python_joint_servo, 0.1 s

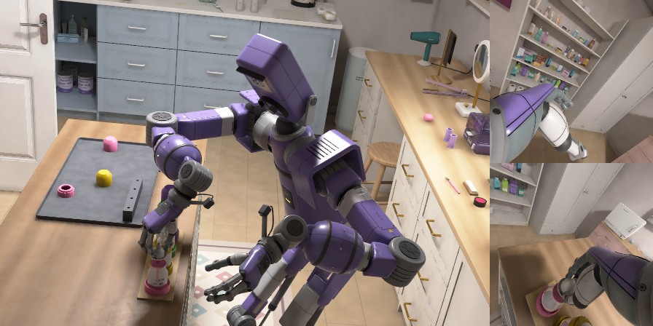R joints 114 11 -90 101 52 -89 89, 506 83 140, 0 0 -100, 100 3 0, 22, tips 15 28 124, 23 65 125, 6 65 125, -10 43 56. L joints 2 72 30 132 27 -57 131, 514 382 256, 82 -40 -42, -43 -90 0, 80, tips 15 1 124, 24 -94 126, 7 -95 125, -10 -41 66. Torso joints 439. Base. Camera 1104 1381 1155, -48 -75 -46, -86 50 10
right.servo_j([1.982, 0.193, -1.567, 1.766, 0.902, -1.555, 1.546])
right.gripper.move(0.022)
right.move_thumb(0.015, 0.028, 0.124)
right.move_index(0.023, 0.065, 0.125)
right.move_middle(0.006, 0.065, 0.125)
right.move_ring(-0.010, 0.043, 0.056)
left.servo_j([0.027, 1.257, 0.520, 2.302, 0.467, -1.000, 2.288])
left.gripper.move(0.080)
left.move_thumb(0.015, 0.001, 0.124)
left.move_index(0.024, -0.094, 0.126)
left.move_middle(0.007, -0.095, 0.125)
left.move_ring(-0.010, -0.041, 0.066)
torso.move(0.439)
base.move(0.000, 0.000, 0.000)

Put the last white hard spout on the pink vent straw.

right.servo_j([1.957, 0.191, -1.582, 1.763, 0.873, -1.542, 1.555])
right.gripper.move(0.007)
right.move_thumb(0.015, 0.039, 0.121)
right.move_index(0.023, 0.059, 0.124)
right.move_middle(0.006, 0.059, 0.123)
right.move_ring(-0.010, 0.044, 0.056)
left.move_thumb(0.014, 0.001, 0.124)
left.move_index(0.024, -0.095, 0.126)
